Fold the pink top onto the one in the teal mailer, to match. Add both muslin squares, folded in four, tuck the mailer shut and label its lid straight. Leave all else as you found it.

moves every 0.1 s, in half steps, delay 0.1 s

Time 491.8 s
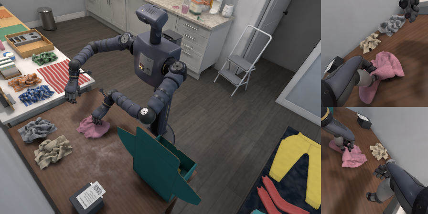C545 R380734490505600499487499401057t515511624i521583625m504583625r488583621l472585609e387696593 L419751458490599494567512574000t515456624i522443626m504446624r489455619l472449610e499692425

L496470496
hold
hold
hold
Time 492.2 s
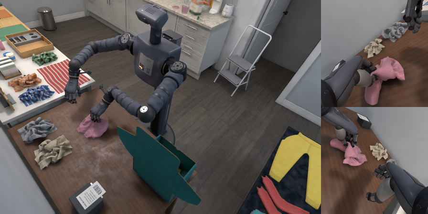C545 R380734490505600499487499401057t515511624i521583625m504583625r488583621l472585609e387696593 L418744457487599489566517573000t515456623i522443626m504446624r489455619l472449610e499688424

hold
hold
hold
L501500502501500502500
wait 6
L500496500
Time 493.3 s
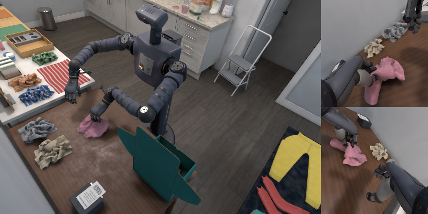C545 R380734490505600499487499401057t515511624i521583625m504583625r488583621l472585609e387696593 L418745457486598490566517573000t515456623i522443626m504446624r489455619l472449610e499688424

L499476498498500501500
L499454498496500504500
L501442497496500504500
L501442497496500504500e496468493
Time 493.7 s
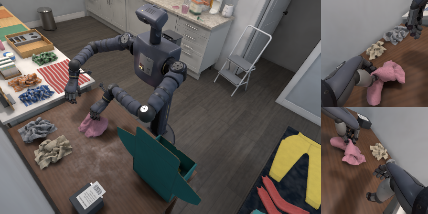C545 R380735490505600499487499401057t515511624i521583625m504583625r488583621l472585609e387696593 L418738457484598488566520573000t515456623i522443626m504446624r489455619l472449610e499686424

L501444497496500504500e496466493
L503444496496500504500e497470495
L513444495e506472490
L527446495498500501500e515474486
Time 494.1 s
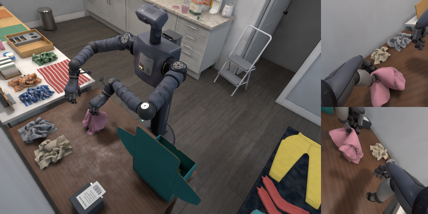C545 R380735490505600499487499401057t515511624i521583625m504583625r488583621l472585609e387696593 L418726456481597485565524572000t515456623i522443626m504446625r489455619l472449610e498680422

L531448495498500501500e519474484
L533450495498500501500e520476486
L533450495498500501500e521472485
L531448495496500502500
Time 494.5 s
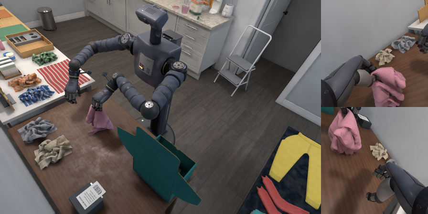C545 R380734490505600499487499401057t515511624i521583625m504583625r488583621l472585609e387696593 L426713455480596483565526572000t515456623i522443626m504446625r489455619l472449610e503673418

L531448495
L529452495498500501500
L519470497
hold
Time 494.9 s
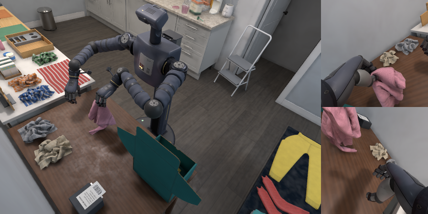C545 R380734490505600499487499401057t515511624i521583625m504583625r488583621l472585609e387696593 L432704454479596482564528571000t515456623i522443626m504446625r489455619l472449610e507668416

hold
hold
hold
hold
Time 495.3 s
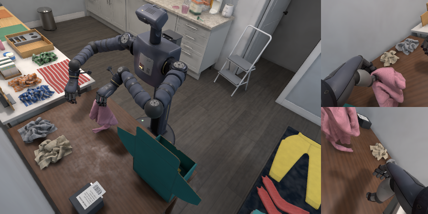C545 R380735490505600499487499401057t515511624i521583625m504583625r488583621l472585609e387696593 L431703454479596482564528571000t515456623i522443626m504446625r489455619l472449610e507668416

hold
hold
hold
hold
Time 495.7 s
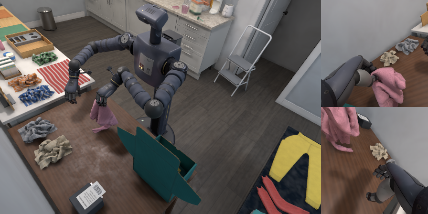C545 R380735490505600499487499401057t515511624i521583625m504583625r488583621l472585609e387696593 L431704454479596482564528571000t515456623i522443626m504446625r489455619l472449610e507668416

hold
hold
hold
hold
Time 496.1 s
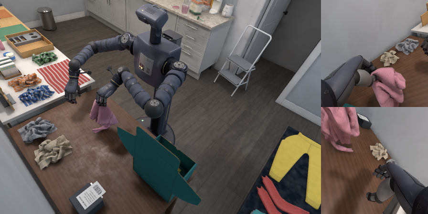C545 R380734490505600499487499401057t515511624i521583625m504583625r488583621l472585609e387696593 L431704454479596482564528571000t515456623i522443626m504446625r489455619l472449610e507668416

hold
hold
hold
hold
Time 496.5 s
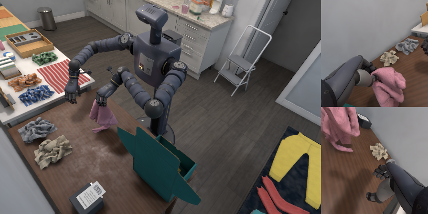C545 R380735490505600499487499401057t515511624i521583625m504583625r488583621l472585609e387696593 L431704454479596482564528571000t515456623i522443626m504446625r489455619l472449610e507668416

hold
hold
hold
hold
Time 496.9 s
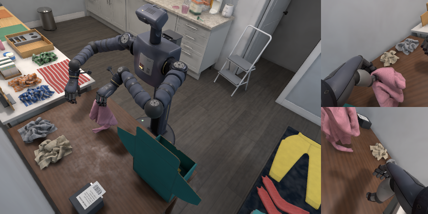C545 R380735490505600499487499401057t515511624i521583625m504583625r488583621l472585609e387696593 L431704454479596482564528571000t515456623i522443626m504446625r489455619l472449610e507668416

hold
hold
hold
hold
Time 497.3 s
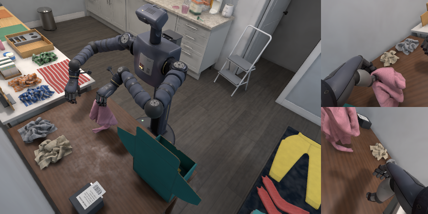C545 R380735490505600499487499401057t515511624i521583625m504583625r488583621l472585609e387696593 L431704454479596482564528571000t515456623i522443626m504446625r489455619l472449610e507668416

hold
hold
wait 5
R499496507500498500500 L487504488
R499492516502496499500 L473510478
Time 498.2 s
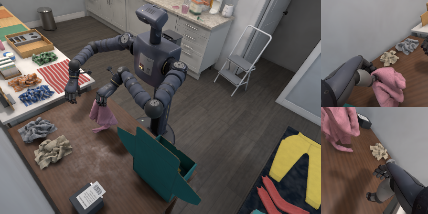C545 R380734490505600499487499401057t515511624i521583625m504583625r488583621l472585609e387695594 L431704454479596482564528571000t515456623i522443626m504446625r489455619l472449610e507668416

R498490519502496499500 L468514471e502500499
R496492518500496500500 L466514472
R496492518500496500500 L466514472
R498490519500496500500 L467514474
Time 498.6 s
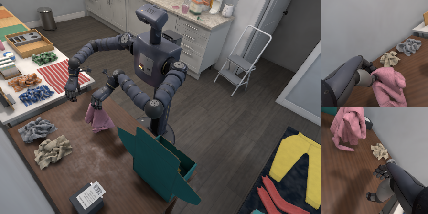C545 R379733494505600499490500401057t515511624i521583625m504583625r488583621l472585609e387694597 L425706448479596482564527571000t515456623i522443626m504446625r489455619l472449610e507669416

R498490519500496500500 L469512473
R498490519500496500500 L469514475
R498490519500496500500 L470522486
R497492517 L470528499e482510509
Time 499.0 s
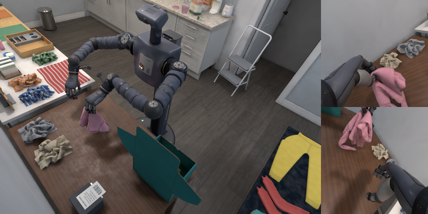C545 R379730498505600499493500400057t515511624i521583625m504583625r488583621l472585609e388690601 L417710442479596482564527571000t515456623i522443626m504446625r489455619l472449610e505671417

R496492518500498500500 L471530505e479508511
R496492520 L472532507
R498490519502498499500 L472532507
R497490517 L473532505
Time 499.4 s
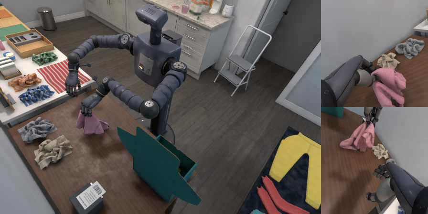C545 R378729502505600500495500400057t515511624i521583625m504583625r488583621l472585609e388687605 L410717443479596482565527571000t515456623i522443626m504446625r489455619l472449610e500674420

R497490517500496500500 L473532505
R497492517 L472532507
R498494514500498500500 L483534520
R497496513500498500500 L494538532499500503500
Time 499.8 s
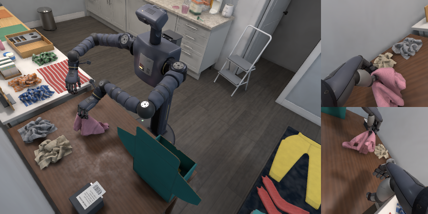C545 R378727506505600500497500400057t515511624i521583625m504583625r488583621l472585609e389684608 L405724445479596482564527571000t515456623i522443626m504446625r489455619l472449610e496679423

R498496510500498500500 L501540538497500504500e482520518
R498498510500498500500 L501538538
R496498511500498500500 L501540538498500501500
R496498511500498500500 L499542538498500501500
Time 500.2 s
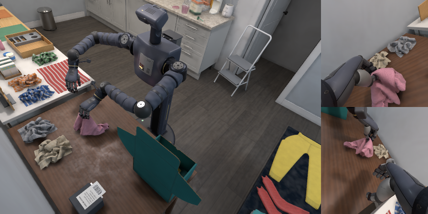C545 R377726508505600500498500400057t515511624i521583625m504583625r488583621l472585609e390682610 L404733452478596481564529571000t515456623i522443626m504446625r489455619l472449610e492684428

R498496510500498500500 L499540538
R498496510500498500500 L500538536499500503500
R497498508 L504536534
R498500505 L507532532498500501500
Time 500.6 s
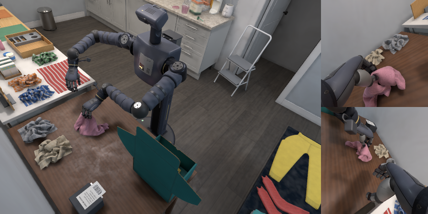C545 R377726510505600500500500400057t515511624i521583625m504583625r488583621l472585609e390681611 L404740460477595480564531571000t515456623i522443626m504446625r489455619l472449610e489689432

R498500505 L509532531496500502500e489518519
R498500505 L509532531e489516519
R498500505 L509532531e491518518
R499498507 L509532531499500503500
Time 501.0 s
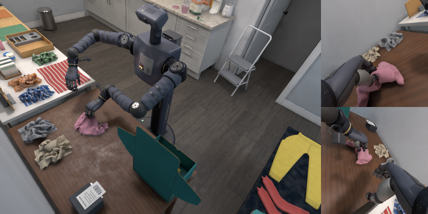C545 R376726511505600500500500400057t515511624i521583625m504583625r488583621l472585609e390679612 L406748467475594478563533570000t515456623i522443626m504446625r489455619l472449610e487695437

R499498507 L508532529
R498500505 L508528529498500501500
L505518520
L501506506
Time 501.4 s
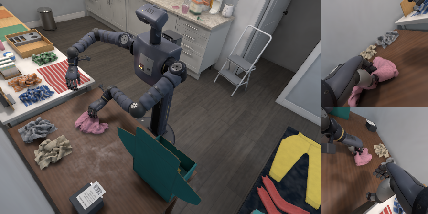C545 R376726513505600500500500400057t515511624i521583625m504583625r488583621l472585609e391679613 L407754473474594477563534570000t515456623i522443626m504446625r489455619l472449610e486699441

hold
hold
hold
Rt500505500i500495500m500495500r500495500l500495500 Lt506464478i498524489m501511495r500499500l500499500
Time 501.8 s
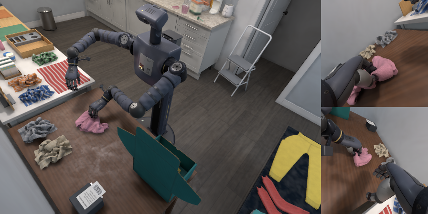C545 R376726513505600500500500400057t515511624i521583625m504583625r488583621l472585609e391678613 L408755474474594477563534570000t514456623i522443626m504446625r489455619l472449610e485699441

Rt501511499i500494500m500497499 Lt504480489i498512494m501501498r499490502l499494501
Rt500503500i500497500m500497500r500497500l500497500 Lt501508499i500493499m501487500r498477503l499481501
Rt500510499i500495500m500497500r500499500l500499500 L503500501t501524501i501483500m501484501r499473502l500478500
Rt500498500i500499500m500498500 L503498501t501528502i501482500m500482501r500482500l501484499
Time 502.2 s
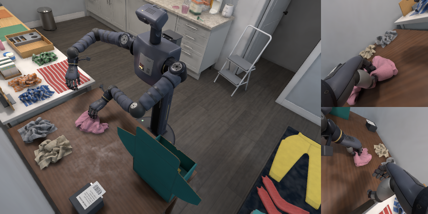C545 R375726513505600500500500400045t515518624i521578625m504579625r488579621l472581609e391678613 L408755474474594477563534570012t515463623i521436625m504435625r487435622l471433611e485699441

Rm500499500 Li500487500r501489500
Rt500495501i500502500 Lt500508500i500496500r500495500l501495499
L501500502t500501500m500499500
Lt500499500i500501500
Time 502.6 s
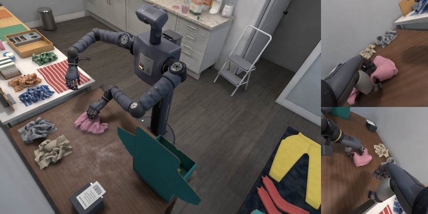C545 R375726513505600500500500400047t515516624i521578625m504578625r488579621l472581609e391679613 L408755474474594477563534570043t515483624i521424625m504424625r487424622l473423609e485699441

R502498499 L503494501500502500500t500499500
R509498491500504500500 L505472502503506496500
R515500481500508500500 L510448502507510492500e506466472
R517500476500508500500 L513434503511512490500e508456467
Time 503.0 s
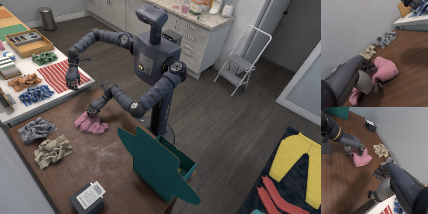C545 R377726511506600500497500400047t515516625i521578625m504578625r488579621l472581609e390680612 L409749475476595480567531568042t515482624i521425625m504425625r487424622l473423609e486696438

R519498475500508500500 L516436496511512490500e515458463
R521500471500510500500 L534448474510518488500e543458443
R521500467500510500500 L553460446509526487500e576456424
R524498463500508500500 L564464432509528487500e599450416
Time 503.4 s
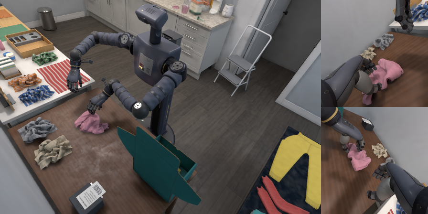C545 R381726505506600499490500400047t515516625i521578625m504578625r488579621l472581609e389684607 L416738470483598490578520560042t515482624i521425625m504425625r487424622l473423609e495686426

R524500463501508502500 L566464431511530486500e606446426
R522500464501510502500 L565464434511530486500e609448441
R523500466500510500500 L563464434509528487500e612446450
R523500466500508500500 L562466433509528487500
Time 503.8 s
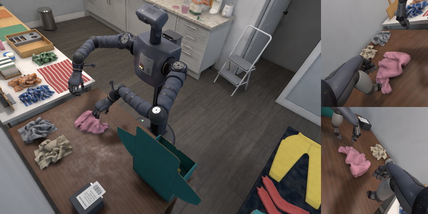C545 R386726497505600500483500401047t515516625i521578625m504578625r488579621l472581609e387690600 L431730455492600500590507542042t515482624i521425625m504425625r487424622l473423609e519675412

R521500467500508500500 L558468437509526487500
R514498479 L537478461505516493500
R504500494498502501500 L512492487503506496500
hold
